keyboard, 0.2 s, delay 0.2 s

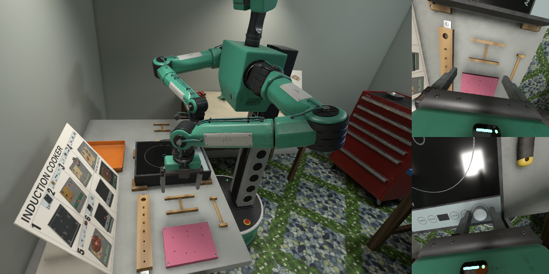R 10 579 913, 0 100 0, -25 0 97, 44. L -22 530 551, 0 100 0, 97 0 24, 108. Base. Camera 661, 6 50 86, 99 -12 0

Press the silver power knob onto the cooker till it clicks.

R> a1 r16
